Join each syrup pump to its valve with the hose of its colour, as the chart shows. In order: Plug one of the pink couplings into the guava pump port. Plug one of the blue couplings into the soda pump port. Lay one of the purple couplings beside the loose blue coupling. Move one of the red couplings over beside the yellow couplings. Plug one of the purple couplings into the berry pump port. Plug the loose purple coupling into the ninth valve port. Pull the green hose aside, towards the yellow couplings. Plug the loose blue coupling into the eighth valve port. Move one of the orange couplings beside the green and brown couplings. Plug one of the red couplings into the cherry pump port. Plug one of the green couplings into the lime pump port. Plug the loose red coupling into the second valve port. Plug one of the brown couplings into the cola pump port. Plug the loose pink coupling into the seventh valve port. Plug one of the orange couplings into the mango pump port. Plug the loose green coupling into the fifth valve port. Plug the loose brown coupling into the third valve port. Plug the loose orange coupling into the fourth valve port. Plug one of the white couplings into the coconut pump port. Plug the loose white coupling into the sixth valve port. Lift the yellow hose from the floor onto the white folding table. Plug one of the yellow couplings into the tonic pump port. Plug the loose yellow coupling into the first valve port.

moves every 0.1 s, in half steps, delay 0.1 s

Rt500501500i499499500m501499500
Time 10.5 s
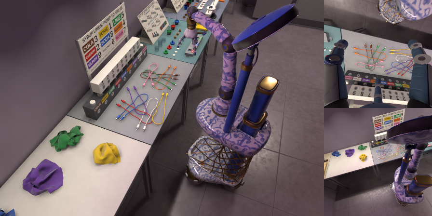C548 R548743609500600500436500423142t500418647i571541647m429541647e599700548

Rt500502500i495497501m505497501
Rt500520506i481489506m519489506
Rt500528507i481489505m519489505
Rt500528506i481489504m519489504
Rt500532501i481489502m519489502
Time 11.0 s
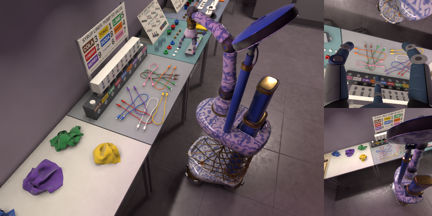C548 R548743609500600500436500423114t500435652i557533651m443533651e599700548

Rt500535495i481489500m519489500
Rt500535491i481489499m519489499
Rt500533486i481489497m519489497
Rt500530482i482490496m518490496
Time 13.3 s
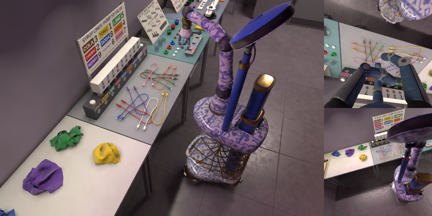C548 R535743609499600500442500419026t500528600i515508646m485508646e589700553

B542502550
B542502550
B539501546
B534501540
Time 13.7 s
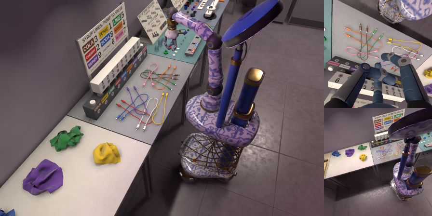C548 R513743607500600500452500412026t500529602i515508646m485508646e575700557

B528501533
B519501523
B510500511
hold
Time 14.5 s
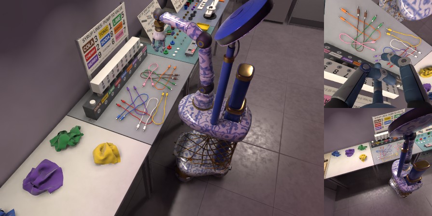C548 R496743603500600500462500408026t500529602i515508646m485508646e563700560

R492526506506534497500
R486536509507546496500
R482548511510562493500
R476558514511574491500
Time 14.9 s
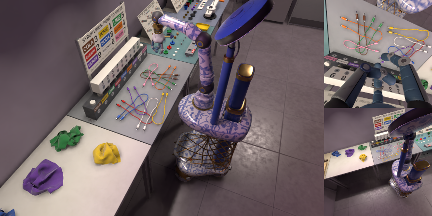C548 R494748604502600503442504419026t500529602i515508646m485508646e561700561

R474564514511582488500
R471568514508586486500
R471570514507588484500
R469568515504586484500
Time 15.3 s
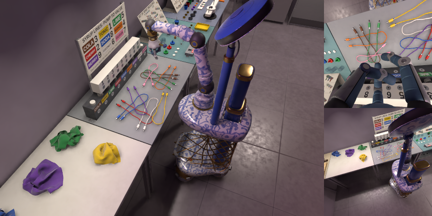C548 R489762607514599505408515464026t500529602i515508646m485508646e552703565

R468568517502586486500
R468570520499588486500
R468570520497588486500
R468568520494586486500
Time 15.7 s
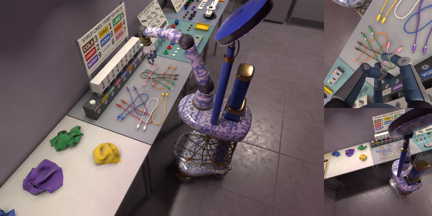C548 R483776610526596493407527525026t500529602i515508646m485508646e536711573

R468568520490586488500
R470570521488588489500
R470570524488588492500
R470568524487588493500
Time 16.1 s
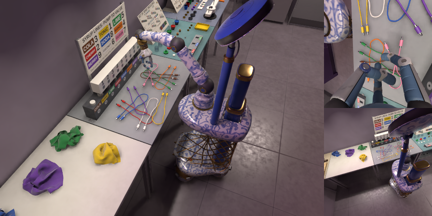C548 R476791614524592470443539572026t500529602i515508646m485508646e524723583

R470568524486586498500
R472568521486582501500
R478566518487572502500
R481562515489560503500
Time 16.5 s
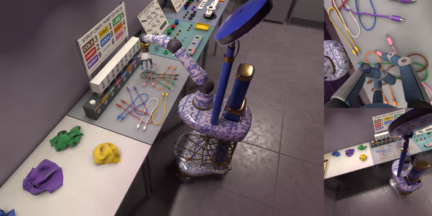C548 R469805618504587452496549587027t500529602i515508646m485508646e522731592

R485556508493544504500
R490550502496530504500
R494540497499516504500
R497532497
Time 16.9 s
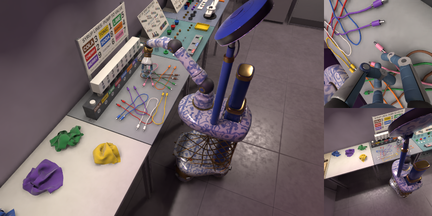C548 R465819620485584448525555580026t500529602i515508646m485508646e522733595

R498522496501502501500
R498514496
R500506497
hold
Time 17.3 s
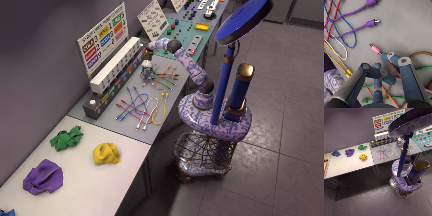C548 R465823619483584448526555580027t500529602i515508646m485508646e521734595

hold
hold
R497504497
R496510493500502500500
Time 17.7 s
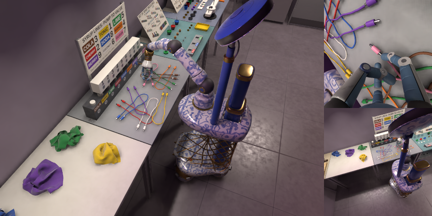C548 R465823619483584448526554580026t500529602i515508646m485508646e521734595

R495518487
R494522486500504500500
R495526487
R497522492
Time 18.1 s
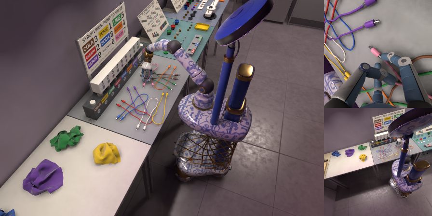C548 R464827617482584448527554579027t500529602i515508646m485508646e520734595

R498516496
R499510499
hold
R500502500
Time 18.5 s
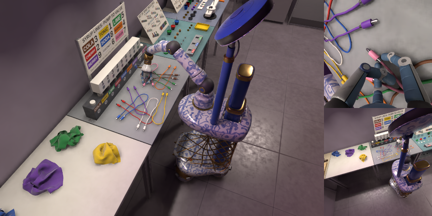C548 R463830616482584449528554579026t500529602i515508646m485508646e520736595

Ri500502501m501502501
hold
Ri491497500m509497500
Ri486494495m515494494
Ri488495495m512495494
Ri491498496m510498495
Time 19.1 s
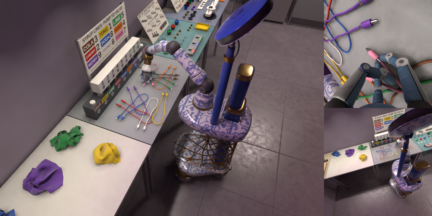C548 R463831616482584449528554579019t500529602i510506647m490506647e520736595

Ri492500497
Ri492501497
Rt500499499
hold
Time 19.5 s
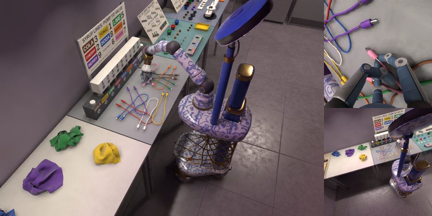C548 R463831616482584449528554579018t500529602i510505646m490505646e519736595

hold
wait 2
R501490499
R501478501500502500500
R505466513500508500500
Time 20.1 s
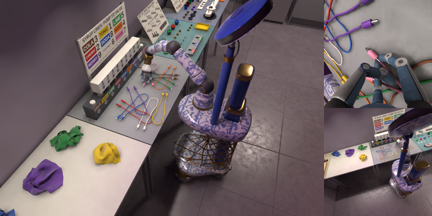C548 R463829616482584449528554579018t500528601i510505646m490505646e520735595

R508460529501516501500
R515456552502530504500
R521458571503544506500
R529466595504558507500
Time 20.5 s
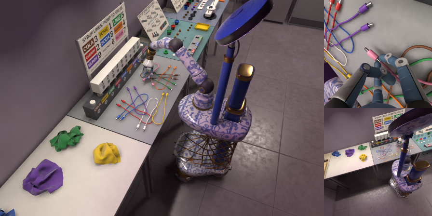C548 R465821624472584453539554574018t500528601i510505646m490505646e524731595

R534476613504570507500
R538486626507578507500
R542492632510582507500
R539496632512582505500
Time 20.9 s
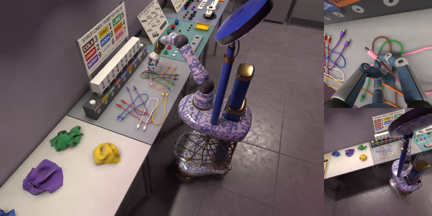C548 R472817649450584477569554548018t500528601i510505646m490505646e532726598

R539498632511582502500e503498500
R533500629513578501500
R526500622514574499500
R515504607511564500500
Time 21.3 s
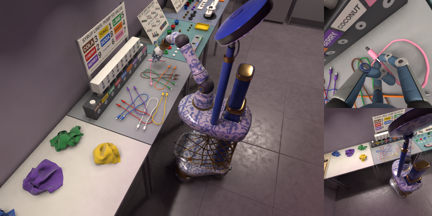C548 R479816677446583513584554507018t500528601i510505646m490505646e534726599

R502510589510552498500
R487512564507536498500
R478512545507522498500
R474510528
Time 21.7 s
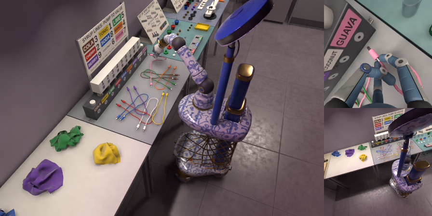C548 R480818694454582534582553481018t500528601i510505646m490505646e528732601

R475506515503504500500
R482504508
R490502505
R496500502
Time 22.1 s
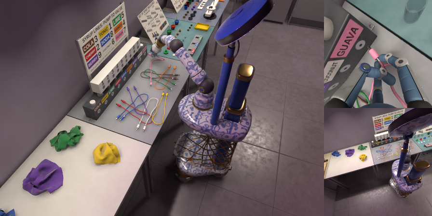C548 R475820698456582536582553479018t500528601i510505646m490505646e525737603

hold
hold
hold
hold
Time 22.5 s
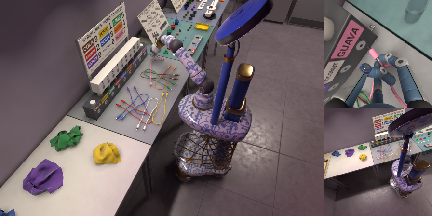C548 R475819698456582537582553479018t500528601i510505646m490505646e524738603

R500500500501498501500
R500500500503496506500
R500500497505492510500
R501500496505488513500
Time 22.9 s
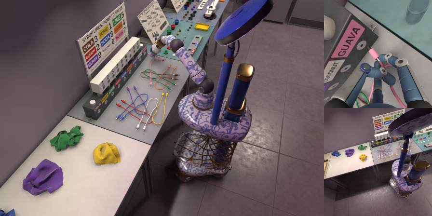C548 R475820698452580537581557483018t500528601i510505646m490505646e527736604

R500500494506488514500
R500500497505490513500
R500500497503492508500
hold
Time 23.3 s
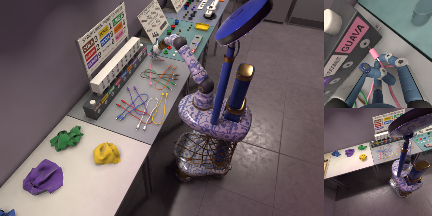C548 R475820697443574536577563491018t500528601i510506646m490505646e532734606

hold
hold
hold
R494500503500500503500
R487498505500498506500
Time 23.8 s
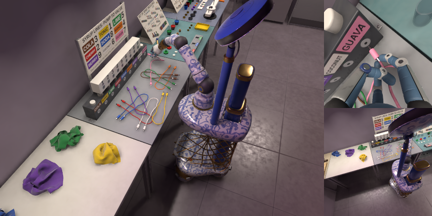C548 R474819697442574536576564491018t500528601i510506646m490505646e532734606

R485500505
R487500505
R487500505
R490500505
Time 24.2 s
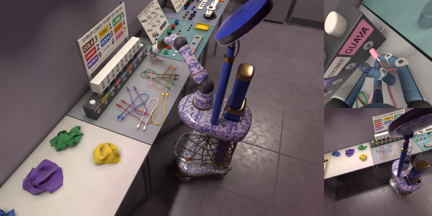C548 R471819698440572535575566492018t500528601i510506646m490505646e532736608

R490498505
R490496505
R490496505
R487498505
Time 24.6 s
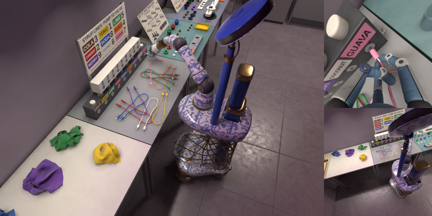C548 R470819699441572535575566492019t500528601i510507646m490506646e531737608

R480496506
R475496507
R473496505
R470494505t500500501
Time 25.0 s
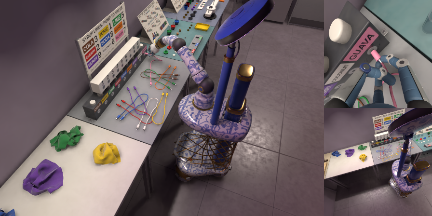C548 R467818700441573535575565492021t500528601i510510647m490508646e530739608

R470494505501500501500i493493496
R470496505i493492496
R473498505
R479494505
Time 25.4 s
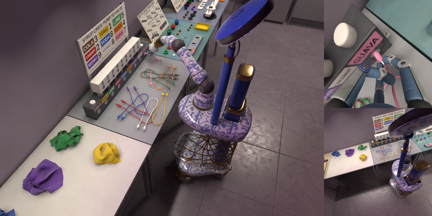C548 R465817700441573535576565491027t500528602i509516647m489513647e528740608

R480494504
R480492504
hold
R483494503
